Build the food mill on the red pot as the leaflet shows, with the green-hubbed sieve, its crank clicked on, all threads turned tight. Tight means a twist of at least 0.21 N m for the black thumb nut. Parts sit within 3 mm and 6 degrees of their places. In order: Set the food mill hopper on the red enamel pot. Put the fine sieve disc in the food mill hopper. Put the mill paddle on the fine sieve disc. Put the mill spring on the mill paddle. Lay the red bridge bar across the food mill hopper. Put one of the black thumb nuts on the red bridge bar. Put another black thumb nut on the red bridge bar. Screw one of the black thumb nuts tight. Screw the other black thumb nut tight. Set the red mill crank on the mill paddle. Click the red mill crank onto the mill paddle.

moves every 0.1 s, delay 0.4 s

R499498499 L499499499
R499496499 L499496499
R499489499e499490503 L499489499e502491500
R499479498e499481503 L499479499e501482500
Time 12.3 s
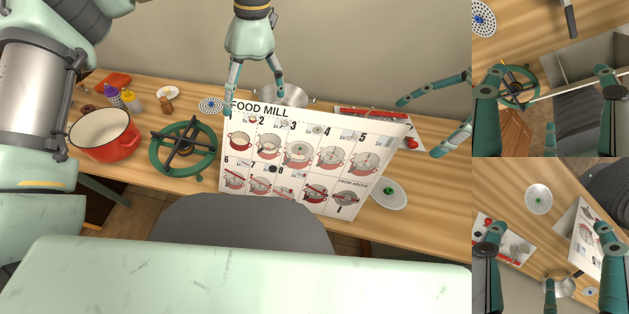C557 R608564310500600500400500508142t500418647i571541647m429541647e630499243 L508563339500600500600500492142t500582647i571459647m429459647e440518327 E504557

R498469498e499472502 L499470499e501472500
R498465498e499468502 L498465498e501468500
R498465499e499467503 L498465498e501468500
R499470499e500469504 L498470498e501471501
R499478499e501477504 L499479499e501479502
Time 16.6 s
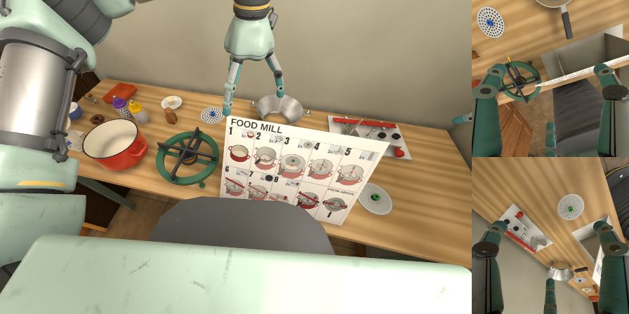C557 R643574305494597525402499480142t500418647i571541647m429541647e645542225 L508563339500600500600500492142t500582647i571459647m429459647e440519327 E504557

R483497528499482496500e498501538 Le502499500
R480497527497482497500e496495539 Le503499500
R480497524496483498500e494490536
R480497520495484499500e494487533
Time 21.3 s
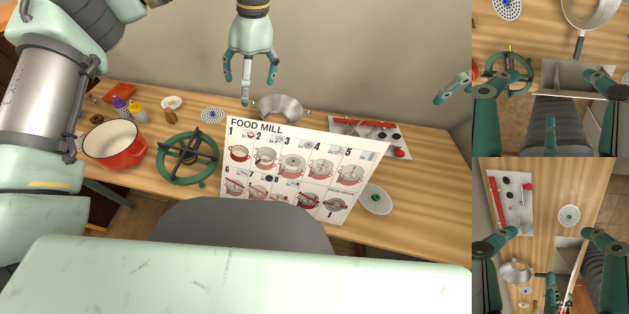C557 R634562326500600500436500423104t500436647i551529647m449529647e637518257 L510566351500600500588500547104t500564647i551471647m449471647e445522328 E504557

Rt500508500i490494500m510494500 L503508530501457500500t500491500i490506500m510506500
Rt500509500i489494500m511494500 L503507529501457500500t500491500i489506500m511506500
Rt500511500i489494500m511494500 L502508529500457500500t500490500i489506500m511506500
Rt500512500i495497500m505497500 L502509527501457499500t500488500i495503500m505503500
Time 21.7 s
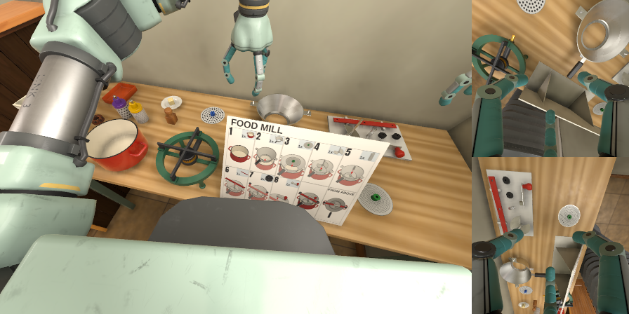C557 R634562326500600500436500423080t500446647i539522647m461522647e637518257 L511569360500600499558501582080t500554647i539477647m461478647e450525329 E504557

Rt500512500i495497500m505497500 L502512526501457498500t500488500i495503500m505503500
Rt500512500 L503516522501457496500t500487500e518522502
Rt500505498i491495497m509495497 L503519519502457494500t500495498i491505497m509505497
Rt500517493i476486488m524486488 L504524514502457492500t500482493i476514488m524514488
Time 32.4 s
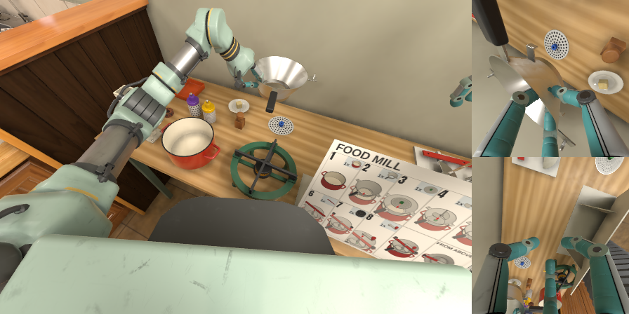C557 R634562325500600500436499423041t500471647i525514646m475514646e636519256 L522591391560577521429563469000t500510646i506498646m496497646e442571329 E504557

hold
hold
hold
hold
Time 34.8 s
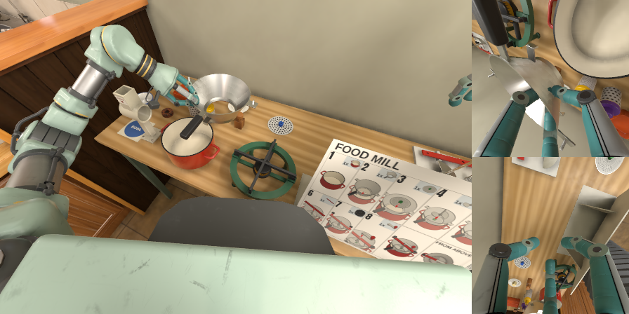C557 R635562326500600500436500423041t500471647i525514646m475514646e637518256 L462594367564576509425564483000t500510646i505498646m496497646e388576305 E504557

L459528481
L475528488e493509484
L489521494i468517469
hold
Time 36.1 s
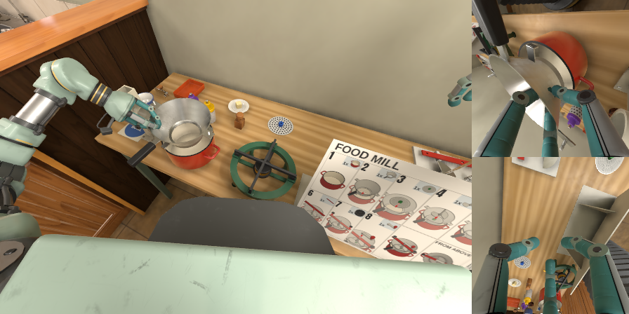C557 R635562326500600500436500423041t500471647i525514646m475514646e638519257 L433607354564577503424564490000t500510646i505498646m496497646e373577287 E504557

L500497499i468518469m530519470
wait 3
L500499498
L501501497499499498500
L501503497498499497500
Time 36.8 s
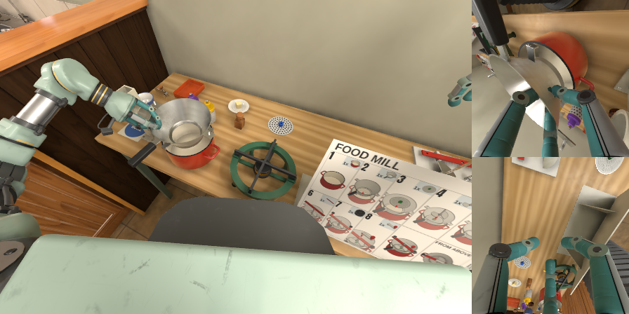C557 R635562326500600499436500423041t500471647i525514646m475514646e637519257 L433607354564577503424564490000t500511646i505498646m496497646e373577287 E504557

L501504496
L501505496497499496500
L502505496
L502505497498498497500
L501505498
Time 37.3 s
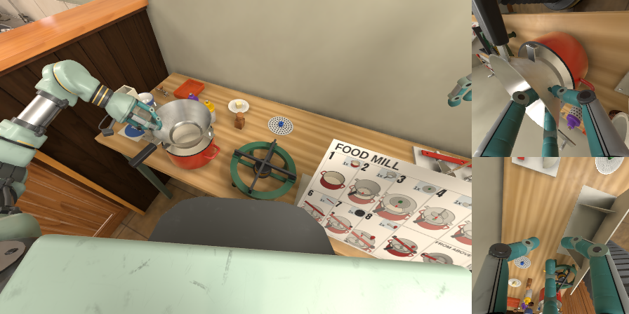C557 R635562326500600499436500423041t500471647i525514646m475514646e637519257 L433609354565576502425565489000t500511646i505498646m496497646e373578287 E504557

L501505498499499498500
L500506498
L500506498
L500506498
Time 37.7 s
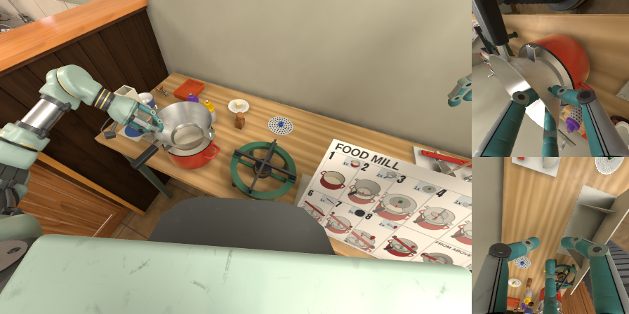C557 R635562326500600499436500423041t500471647i525514646m475514646e637519257 L434611353567574502426566486000t500511646i505498646m496497646e373579286 E504557

L500505498
L500505499
L500505499
L500506499
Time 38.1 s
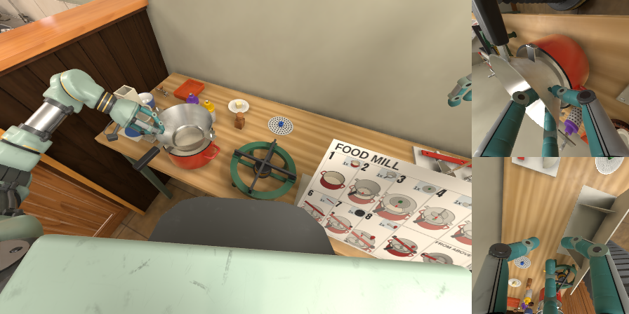C557 R635562326500600499436500423041t500471647i525514646m475514646e637519257 L434613353567574501427567486000t500511646i505498646m496497646e374581286 E504557

L500505498
hold
hold
hold
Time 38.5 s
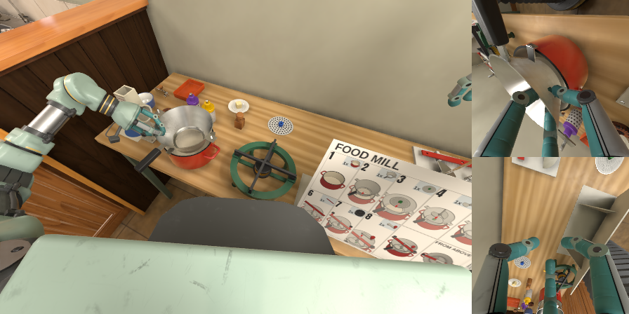C557 R635562326500600499436500423041t500471647i525514646m475514646e637519257 L434616353567574501427567486000t500511646i505498645m496497646e374581285 E504557

L500499499500500500500t500482490i474514478m524516479
Lt500494497i490505494m509506494
Lt500501500i501500500m499500500
Lt500502500i502499500m498499500
Lt500503500i503499500m498499500
Lt500504499i503499499m497499499
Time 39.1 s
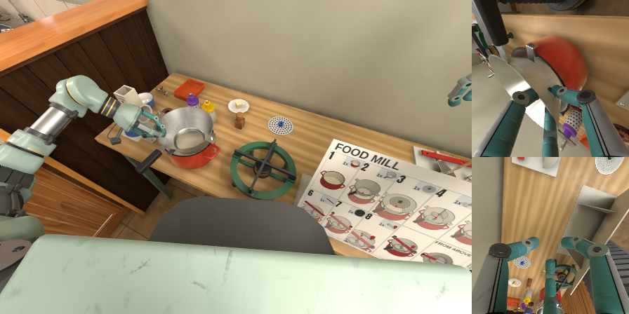C557 R635562326500600500436500423041t500471647i525514646m475514646e637519257 L434617353567574501427566486000t500511646i506498646m496497646e374582285 E504557

Lt500506500i507496500m491496499
Li507495500m490495499
Lt500500501i505496501m490496500
Li502498501
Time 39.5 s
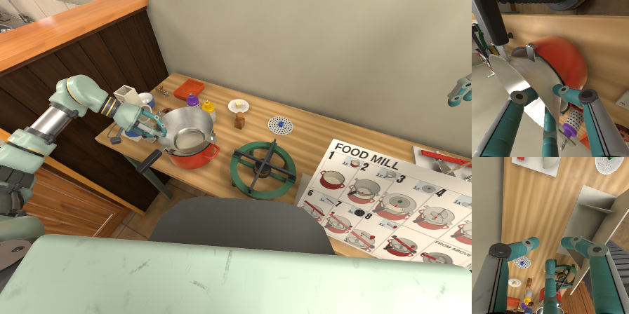C557 R635562326500600500436500423041t500471647i525514646m475514646e637519257 L434617353567574501427566486005t500514646i508496646m493495647e374582286 E504557

Lm499500501
Lm502501501
hold
hold
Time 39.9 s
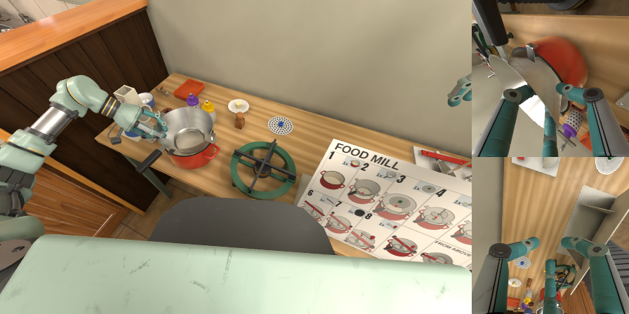C557 R635562326500600499436500423041t500471647i525514646m475514646e637519257 L434617353567574501427567486020t500518646i515492646m484490646e374582286 E504557

hold
R490501502500499500500 L496490498500500503500m501501500
R478503507500497500500 L492480498499500507500
R461506513500495500500 L486466497498500512500
R449508519500493500500 L481456497498501516500
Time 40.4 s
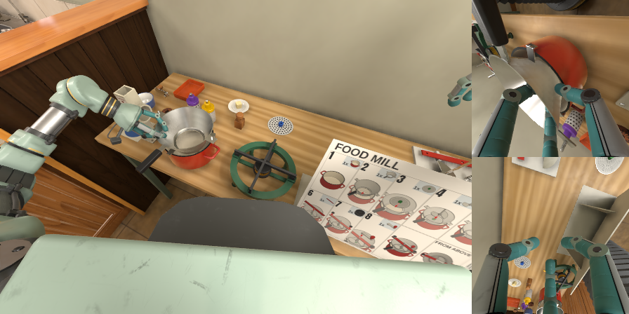C557 R635562326500600500436500423041t500471647i525514646m475514646e637519257 L434617353567574501427567486019t500517647i515491647m485491647e374582285 E504557

R440509522500492500500 L483452498501504516500
R435510524500491500500 L487453500505509514500t500504500i503498500m497498500
R433510524501491501500 L494463503510518512500
R432511524501491501500 L498474506514525511500
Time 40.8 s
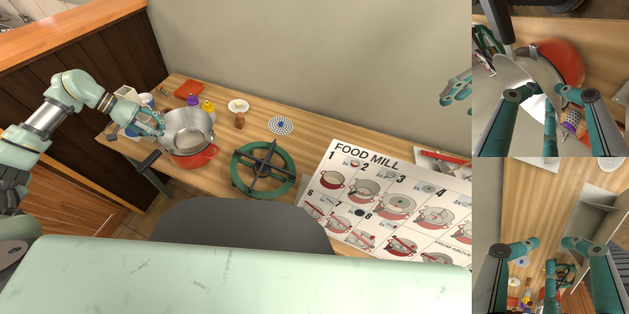C557 R628563329500600499439500421041t500471647i525514646m475514646e636518261 L431611353561579500422561485018t500517647i515491647m485492647e373576288 E504557

R432511524501491501500 L501483508515531511500
R432511524500491501500 L502487509516533511500
R432511524500491501500 L502489509515534511500
R433511524500491501500 L501489509515535511500
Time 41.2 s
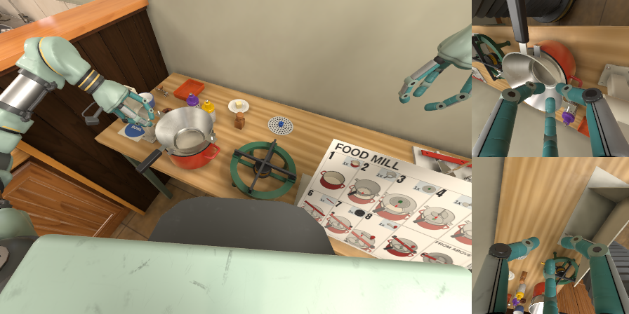C557 R609566336501600499446500416041t500471647i525514646m475514646e631517272 L427598353549587499413549497024t500520647i517490647m483490647e373566292 E504557

R433511524501491500500 L501489509513535511500
R433511524501491500500 L502489509512536511500
R433511524501491500500 L502489509511536511500
R433511524500491501500 L502490509510537511500
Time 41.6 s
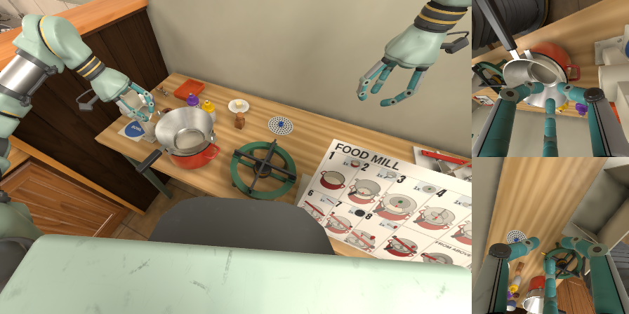C557 R588570344500600499454500411041t500471647i525514646m475514646e622517285 L427595356538592499413536535025t500521647i518490647m482490647e376560297 E504557

R433511524500491501500 L502489509510537511500
R433511524501491501500 L502490509508537512500
R433511524501491500500 L502489509507537512500
R433511524501491500500 L503489509506537512500
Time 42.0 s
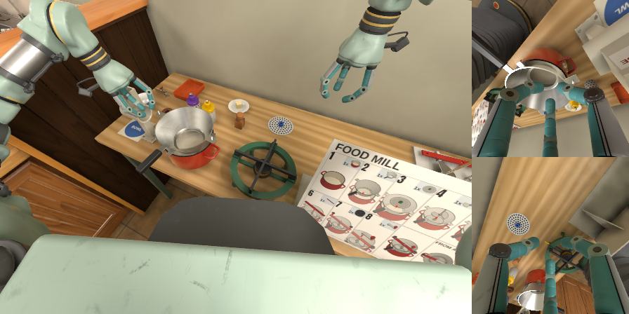C557 R568574353501600500463500407041t500471647i525514646m475514646e609517298 L428592360527596499430520569025t500521647i518490647m482490647e379554301 E504557

R434511524501491500500 L502489509505537511500
R434511524500491501500 L503490509504537511500
R434511524500491501500 L502491508502532509500
R434511524500491501500 L502492506501526508500
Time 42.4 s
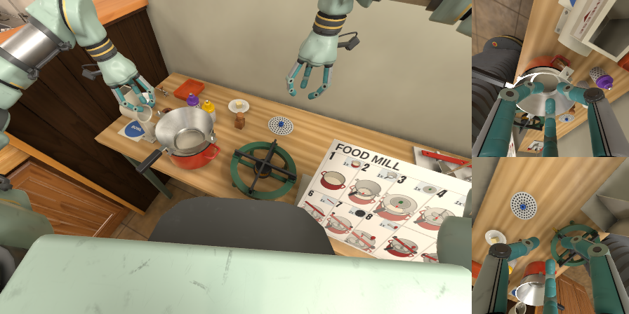C557 R547578361501600500472500404041t500471647i525514646m475514646e592519310 L428589363515599499461507592025t500521647i518490647m482490647e383547305 E504557

R435510523501492500500 L501494503500517505500
R438510521501492500500
R448508517501493500500
R460506513
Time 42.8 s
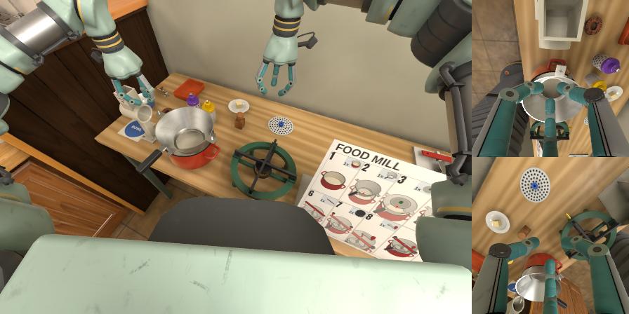C557 R527581369500600499482499402041t500471647i525514646m475514646e572522317 L428587366504600500497500600025t500521647i518490647m482490647e387541309 E504557

R476503507501497501500
hold
hold
hold
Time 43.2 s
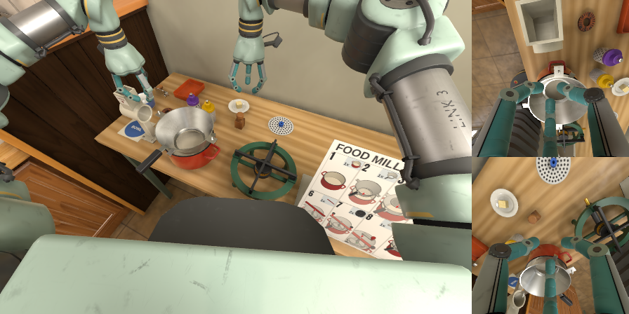C557 R508585376501600499490499401041t500471647i525514646m475514646e550527320 L428586366500600499508501600025t500521647i518490647m482490647e388540309 E504557

hold
hold
hold
hold
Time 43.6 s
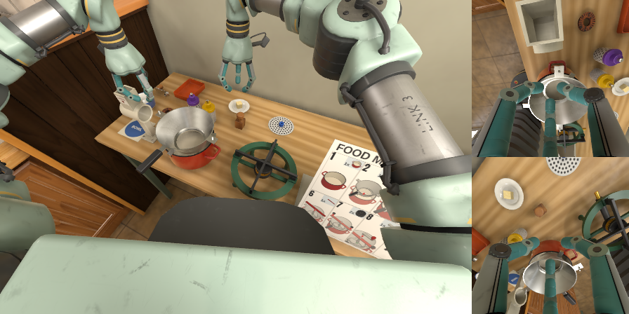C557 R504585378500600500492500400041t500471647i525514646m475514646e545528320 L428586366500600499508501600025t500521647i518490647m482490647e388540309 E504557

R503499497
R505500497
hold
hold
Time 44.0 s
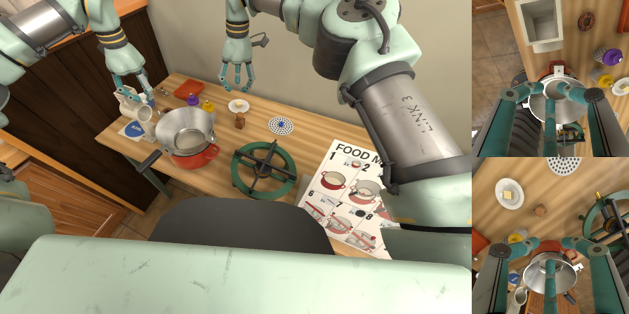C557 R504585378500600500492500400041t500471647i525514646m475514646e545528320 L428586366500600499508501600025t500521647i518490647m482490647e388540309 E504557

hold
hold
hold
B499496493
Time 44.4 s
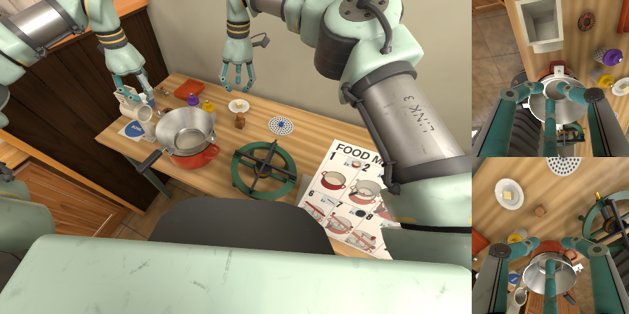C557 R504586378500600500492500400041t500471647i525514646m475514646e546528320 L428586366500600499508501600025t500521647i518490647m482490647e388540309 E504557

B497490481
B494481466
B491474452
B489467440
B487462431
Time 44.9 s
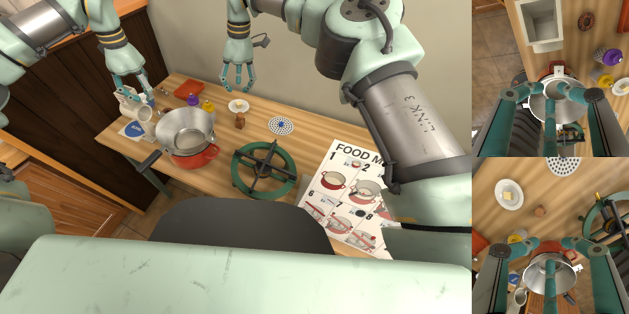C557 R505586378500600500492500400041t500471647i525514646m475514646e549528319 L428586366501600499508501600025t500521647i518490647m482490647e391540310 E504557

B486458425
B485457421
B485458421
B485460425
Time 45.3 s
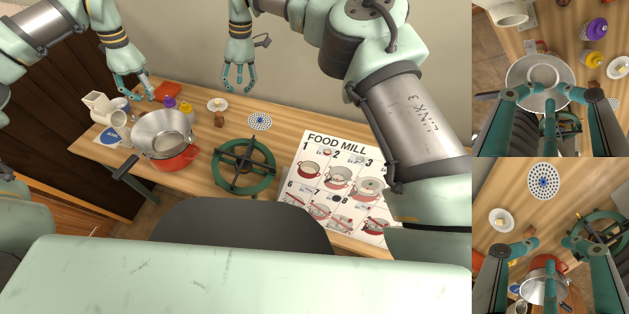C557 R506586378500600500492500400041t500471647i525514646m475514646e553528318 L429586366500600499508501600025t500521647i518490647m482490647e394540311 E504557

B486463431
B489467440
B491474452
B494481466
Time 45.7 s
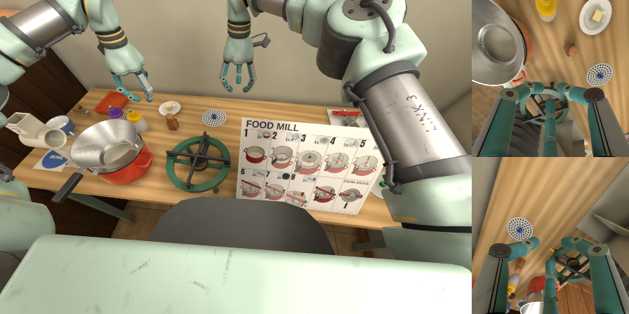C557 R504586378500600500492500400041t500471647i525514646m475514646e550528317 L428586366500600499508501600025t500521647i518490647m482490647e392540311 E504557

B497490481
B501495490
B504495488
B509489475
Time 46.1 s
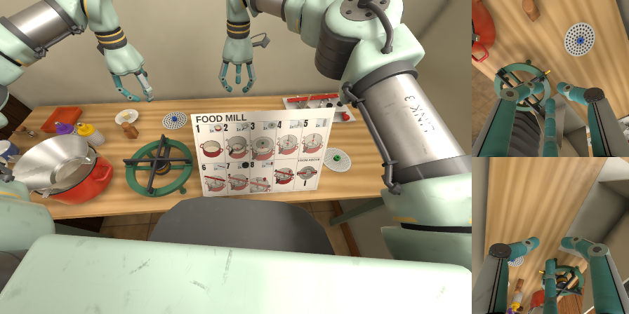C557 R504586378499600500492500400041t500471647i525514646m475514646e546528319 L427586366500600499508501600025t500521647i518490647m482490647e388540310 E504557

R505500499500500500500 B513482460
B517476447
R511500500 B520471436
B522467428
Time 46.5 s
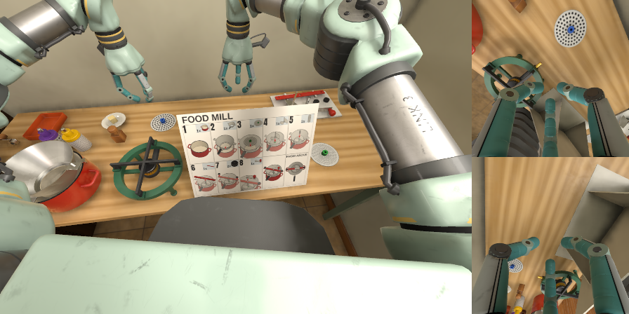C557 R504586378500600500492500400041t500471647i525514646m475514646e549528321 L428586367501600500508500600025t500521647i518490647m482490647e392540312 E504557

B524464423
B524464421
L499498496501500500500 B524464421
B522466424
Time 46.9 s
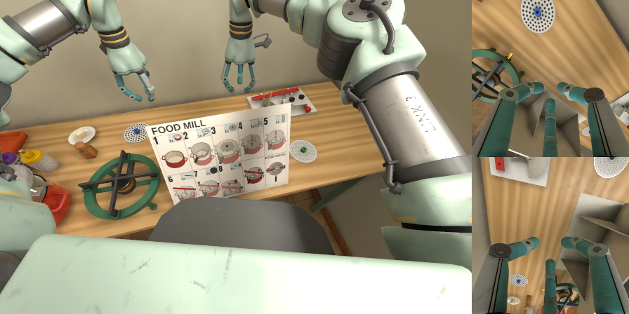C557 R506586378500600500492500400041t500471647i525514646m475514646e552528320 L429586367500600499508501600025t500521647i518490647m482490647e394540314 E504557

B521468429
B500501502
R484496492 L483501494
hold
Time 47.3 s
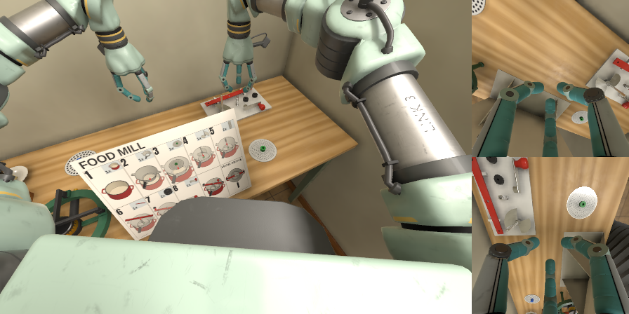C557 R504586378500600500492500400041t500471647i525514646m475514646e547527320 L428586366500600499508500600025t500521647i518490647m482490647e388540309 E504557

hold
hold
R506501500 L505499501
L499499499500500500500
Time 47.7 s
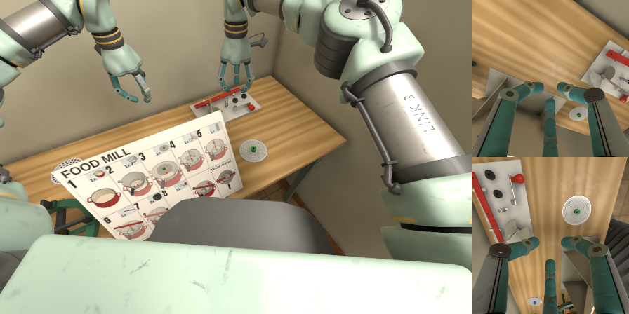C557 R504585378501600500492501400041t500471647i525514646m475514646e548528321 L428586366501600500508500600025t500521647i518490647m482490647e390540310 E504557

hold
R498498496
hold
hold
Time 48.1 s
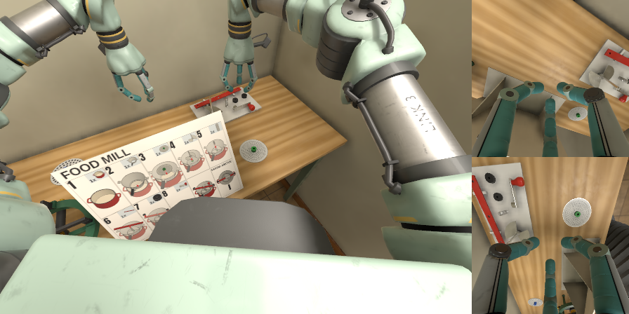C557 R504586378500600500492500400041t500471647i525514646m475514646e545528320 L428586366500600500508500600025t500521647i518490647m482490647e387540309 E504557

R504500498
hold
hold
hold
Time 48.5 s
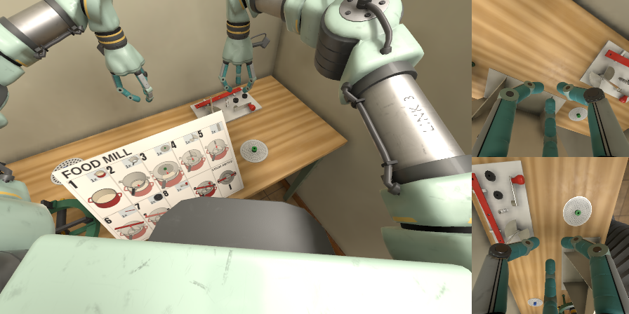C557 R504586378500600500492500400041t500471647i525514646m475514646e547528320 L428586366501600500508500600025t500521647i518490647m482490647e389540310 E504557

R504508492
R509519487
R516536479
R521548474
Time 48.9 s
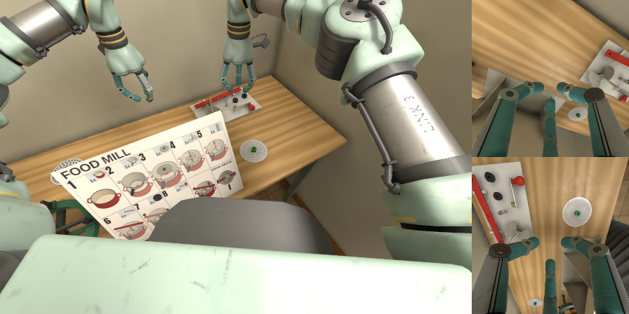C557 R504586378500600500492500400041t500471647i525514646m475514646e546528320 L428586366500600500508500600025t500521647i518490647m482490647e388540309 E504557

R523556469
R524560467
R523561466
R524562466
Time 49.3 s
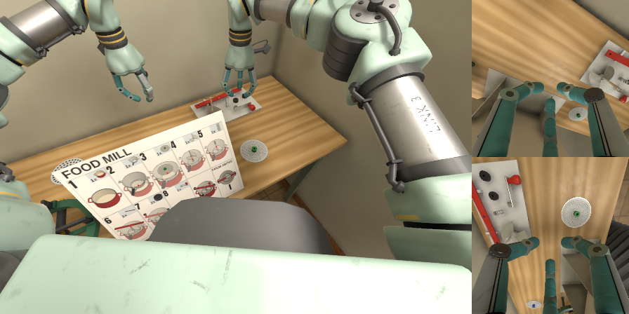C557 R507592375500600500492500400041t500471647i525514646m475514646e556531321 L428586366500600500508500600025t500521647i518490647m482490647e389540309 E504557

R524561466
R523558468
R520549472
R515538478
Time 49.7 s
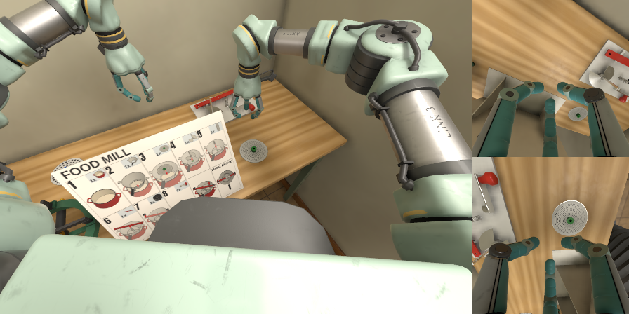C557 R513611365500600500492500400041t500471647i525514646m475514646e570541321 L428586366500600500508500600025t500521647i518490647m482490647e388540309 E504557

R510524486
hold
hold
hold
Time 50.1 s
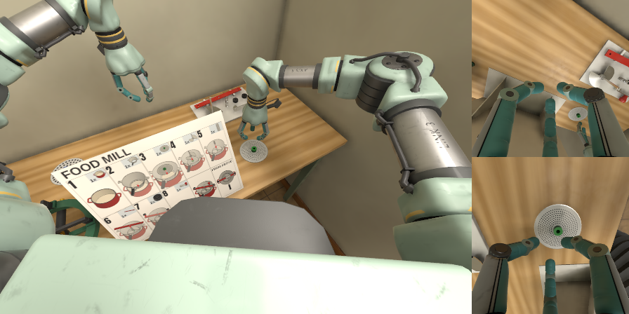C557 R520629356500600500492500400041t500471647i525514646m475514646e578551320 L428586366500600500508500600025t500521647i518490647m482490647e388540309 E504557

hold
hold
hold
R501498499
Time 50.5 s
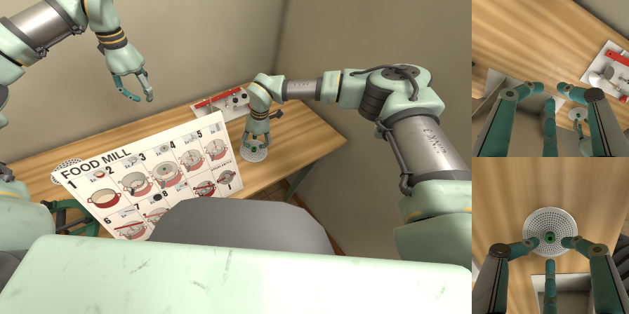C557 R521633354500600500492500400041t500471647i525514646m475514646e580553320 L428586366500600500508500600025t500521647i518490647m482490647e388540309 E504557

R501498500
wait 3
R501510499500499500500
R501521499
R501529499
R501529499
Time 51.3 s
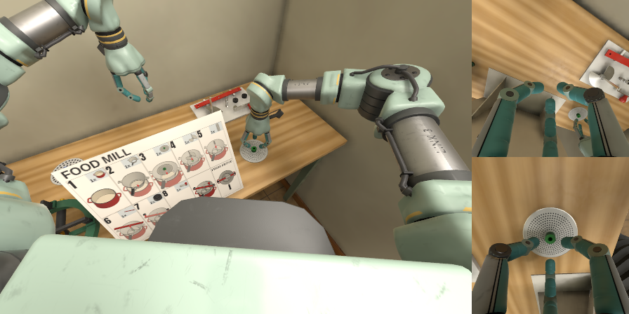C557 R521633354500600500492500400041t500471647i525514646m475514646e580553320 L428586366500600500508500600025t500521647i518490647m482490647e388540309 E504557

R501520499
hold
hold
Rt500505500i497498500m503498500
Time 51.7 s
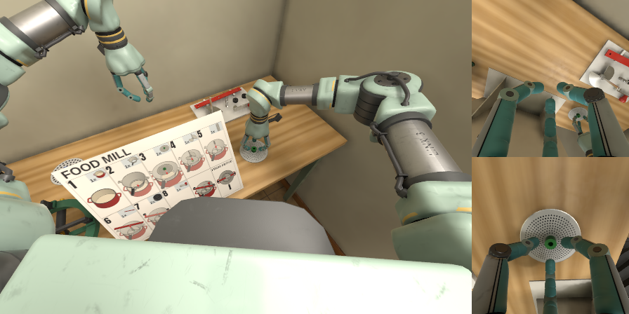C557 R521640354500600500493500400041t500471647i525514646m475514646e578557320 L428586367500600500508500600025t500521647i518490647m482490647e388540309 E504557

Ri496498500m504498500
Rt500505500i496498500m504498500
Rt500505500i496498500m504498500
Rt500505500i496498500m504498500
